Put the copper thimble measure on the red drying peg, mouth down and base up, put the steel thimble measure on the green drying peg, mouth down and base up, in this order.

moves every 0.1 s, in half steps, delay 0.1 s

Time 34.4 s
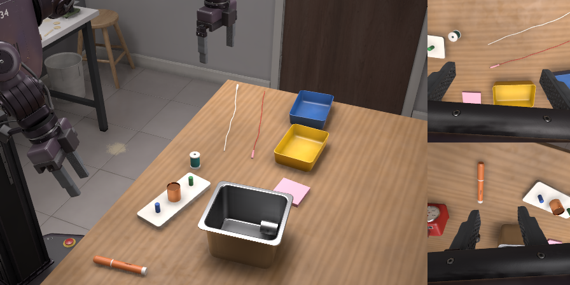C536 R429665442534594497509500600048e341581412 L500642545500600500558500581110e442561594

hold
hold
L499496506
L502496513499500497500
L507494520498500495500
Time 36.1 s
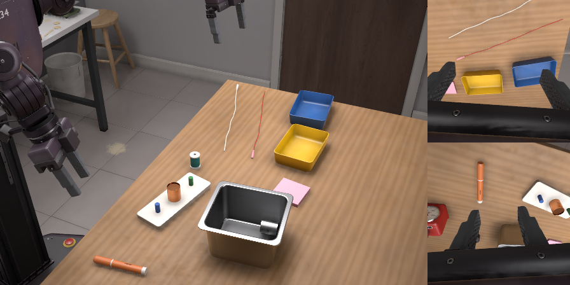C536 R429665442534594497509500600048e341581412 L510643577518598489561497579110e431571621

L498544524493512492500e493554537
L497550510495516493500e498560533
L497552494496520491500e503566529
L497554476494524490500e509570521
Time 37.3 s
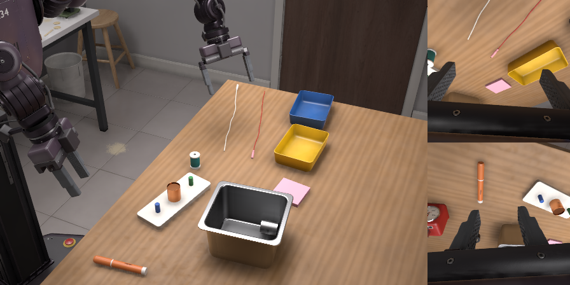C536 R429665442534594497509500600048e341581412 L510672553527590465593484533110e438610629

L486494397507534479500e545526454
L485492410509530480500e544510453
L487492424510526482500e538504455
L490484431511524481500e537498452
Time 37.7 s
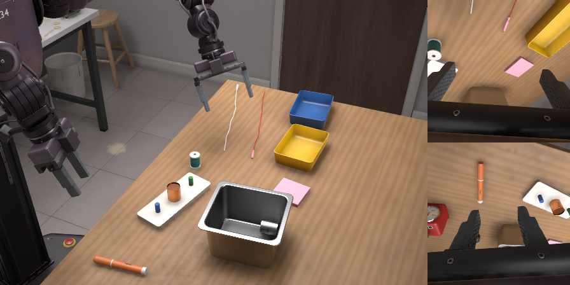C536 R429665442534594497509500600048e341581412 L508673532531587462595470508110e446615621

L489484437513524480500e535490457
L490480442513522480500e532484458
L491478450513520480500e528480456
L493478455513518480500e526480462
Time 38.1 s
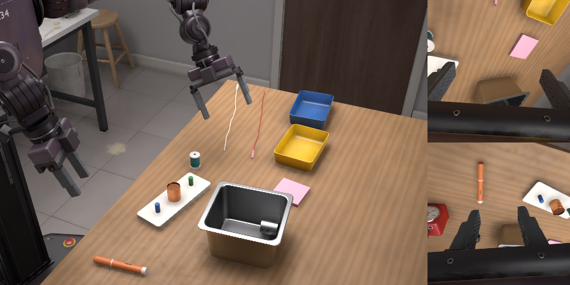C536 R429665442534594497509500600048e341581412 L506669518537586464589456488110e453613612

L495476463511516479500e519480465
L497476469511516481500e517476468
L498476474511514483500e511478472
L500478479510510485500e510478473
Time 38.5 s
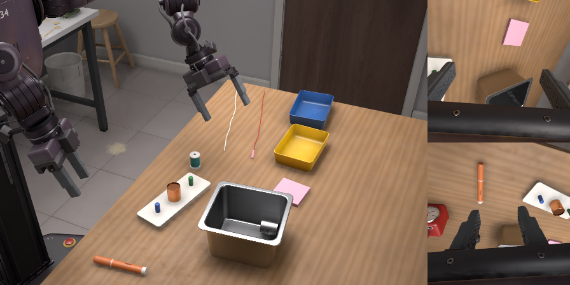C536 R429665442534594497509500600048e341581412 L506664509546582467578445470110e457608605

L500482484508508486500e511482476
L500484488507506488500e509486480
L498486492505506491500e507488483
L498490495504504493500e504492489
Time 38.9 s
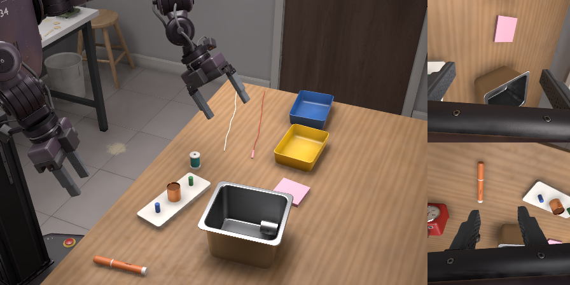C536 R429665442534594497509500600048e341580412 L506661505552580469570440462110e459603600

L497492496502502496500e503496490
Le503494490
hold
hold
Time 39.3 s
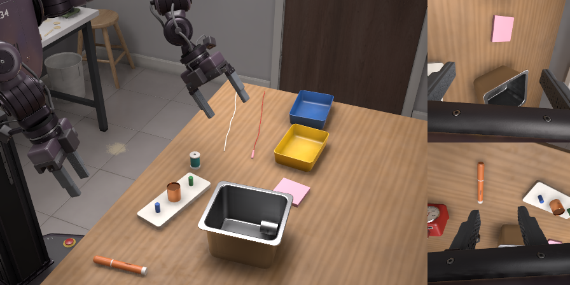C536 R429665442534594497509500600048e341581412 L506660505553579469568439460110e459602599

hold
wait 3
L495496502
hold
hold
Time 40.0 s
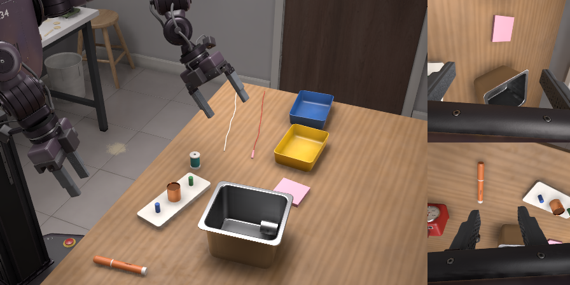C536 R429665442534594497509500600048e341581412 L506659505553579469568439460110e459602599

hold
Le504508493
Le507524492
Le506532494
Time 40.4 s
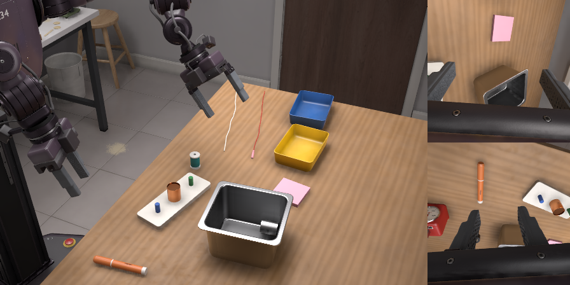C536 R429665442534594497509500600048e341581412 L506659505553579469568438460110e459602599

Le506536494
Le506540494
Le503540490
Le503538490
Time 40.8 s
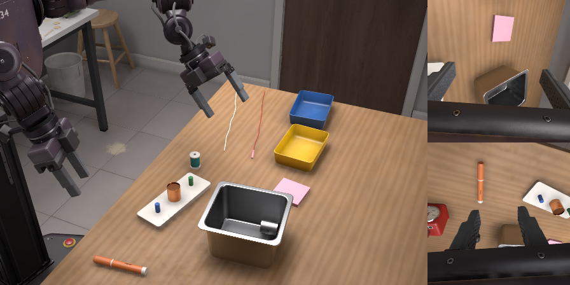C536 R429665442534594497509500600048e341581412 L506659505553579469568439460110e460610599

L498498499501500498500e503540486
Le502540483
Le501540482
Le500536484
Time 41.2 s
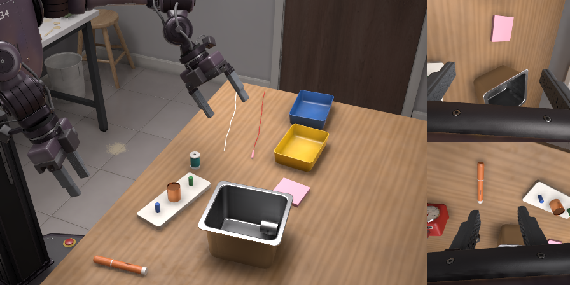C536 R429665442534594497509500600048e341581412 L506659505554579470568438460110e460619597

L499500497503502499460
L505502487505508498460
L515502472509514496460
L525504454517522493500e517482452
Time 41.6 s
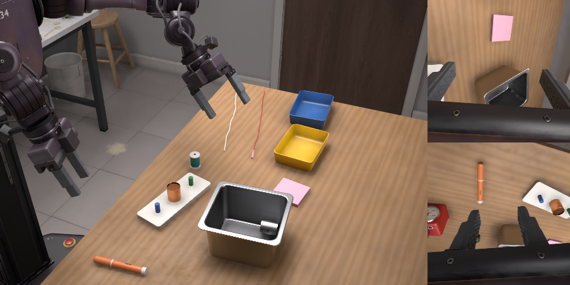C536 R429665442534594497509500600048e341581412 L507660503553579470566439455109e460623594

L533508440523528492460e521462441
L539508432526532489460e519462431
L542508427527536488460e514474416
L543508425527538488460
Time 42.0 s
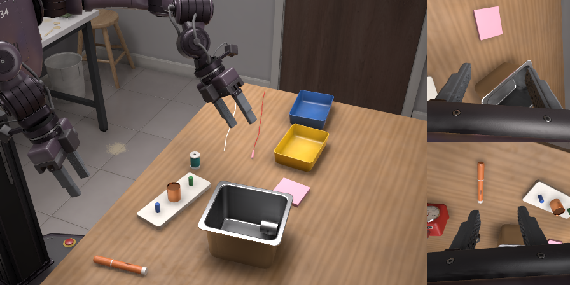C536 R429665442534594497509500600048e341580412 L516662489551581473549446432070e464617582

L544510428529536488460
L544508428530536487471
L543506425527538488500
L542508427527536488500
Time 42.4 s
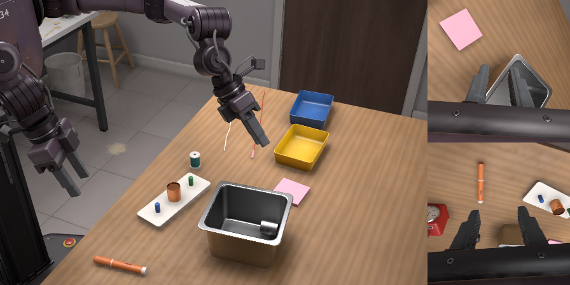C536 R429665442534594497509500600048e341580412 L526665473551583476523460411024e464613562

L535508435525532488500
L520508451519526494500
L510506465515522497500
L502506476513520500500
